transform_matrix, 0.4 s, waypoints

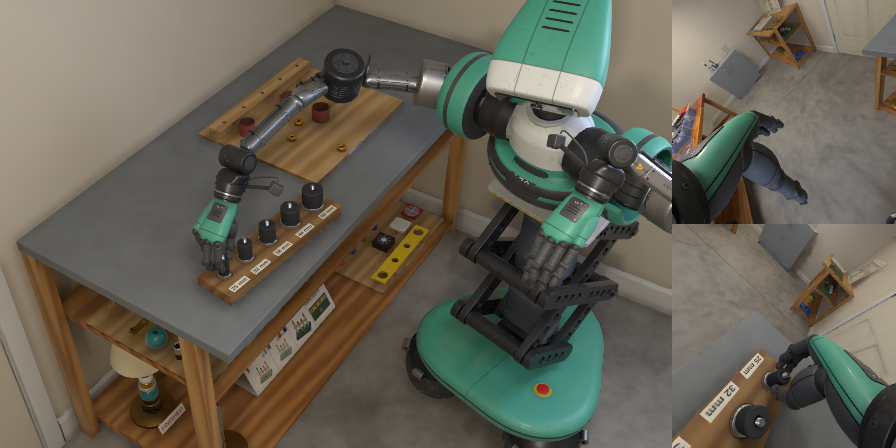R 723 -342 75, 1 -1 -100, 94 34 1, 24, tips 15 27 125, 24 65 126, 6 66 125, -10 43 56, -22 42 51. L 441 250 308, 0 0 -100, -100 0 0, 96, tips 15 12 123, 21 -106 124, 4 -106 125, -13 -107 122, -28 -104 102. Base. Camera 1440 750 1337, -52 -54 -67, -73 69 1
right matrix: -0.340 0.940 0.013 0.723 0.940 0.340 -0.008 -0.342 -0.012 0.009 -1.000 0.075; gripper: 0.024; thumb: 0.015 0.027 0.125; index: 0.024 0.065 0.126; middle: 0.006 0.066 0.125; ring: -0.010 0.043 0.056; little: -0.022 0.042 0.051
left matrix: 0.000 -1.000 -0.001 0.441 -1.000 0.000 0.000 0.250 0.000 0.001 -1.000 0.308; gripper: 0.096; thumb: 0.015 0.012 0.123; index: 0.021 -0.106 0.124; middle: 0.004 -0.106 0.125; ring: -0.013 -0.107 0.122; little: -0.028 -0.104 0.102
base: 0.000 0.000 0.000

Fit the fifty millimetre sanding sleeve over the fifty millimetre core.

right matrix: -0.341 0.940 0.013 0.699 0.940 0.341 -0.008 -0.360 -0.012 0.010 -1.000 0.124; gripper: 0.063; thumb: 0.015 0.006 0.125; index: 0.024 0.087 0.126; middle: 0.006 0.087 0.125; ring: -0.010 0.041 0.063; little: -0.021 0.041 0.057
left matrix: 0.000 -1.000 0.000 0.441 -1.000 0.000 0.000 0.250 0.000 0.000 -1.000 0.308
